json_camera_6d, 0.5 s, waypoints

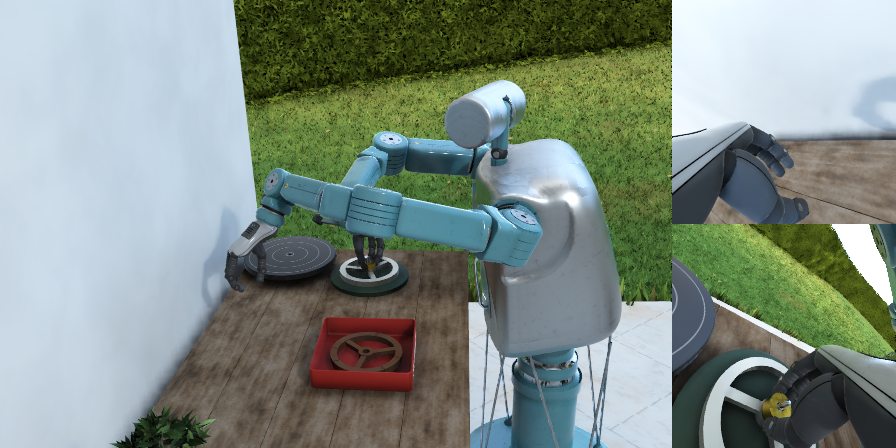R 83 99 1709, 6 92 38, 59 -34 73, 23, tips 14 27 124, 23 66 125, 5 65 124. L -191 125 1480, 6 92 38, 79 -28 55, 38, tips 15 -21 125, 24 -73 125, 6 -73 125. Base. Camera 800, -6 -92 -38
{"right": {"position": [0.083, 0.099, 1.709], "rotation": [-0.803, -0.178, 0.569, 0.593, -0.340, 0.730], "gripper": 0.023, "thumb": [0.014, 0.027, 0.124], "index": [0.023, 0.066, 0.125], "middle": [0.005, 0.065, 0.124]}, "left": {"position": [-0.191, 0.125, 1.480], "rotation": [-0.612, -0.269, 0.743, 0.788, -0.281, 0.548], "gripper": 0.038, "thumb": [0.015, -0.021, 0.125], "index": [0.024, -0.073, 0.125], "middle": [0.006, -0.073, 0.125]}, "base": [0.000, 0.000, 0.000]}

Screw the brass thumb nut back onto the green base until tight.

{"right": {"position": [0.082, 0.099, 1.710], "rotation": [0.140, -0.388, 0.911, 0.988, -0.007, -0.155], "gripper": 0.008, "thumb": [0.019, 0.053, 0.115], "index": [0.022, 0.054, 0.121], "middle": [0.006, 0.056, 0.121]}, "left": {"position": [-0.191, 0.126, 1.480], "rotation": [-0.613, -0.269, 0.743, 0.788, -0.281, 0.548], "gripper": 0.038, "thumb": [0.015, -0.020, 0.125], "index": [0.024, -0.073, 0.125], "middle": [0.006, -0.073, 0.125]}, "base": [0.000, 0.000, 0.000]}
